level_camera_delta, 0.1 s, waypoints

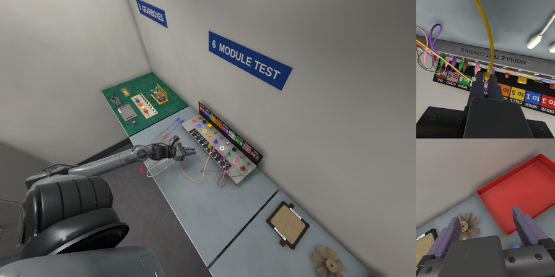R 500 575 -218, 71 67 20, 27 0 -96, 94. L -88 710 410, 79 51 33, -43 8 90, 11. Base. Head 50 55. Camera 799, 0 82 58, 100 0 0

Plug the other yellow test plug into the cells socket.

R501499500500499501500 L503471516471481494490 B500500500 E497500
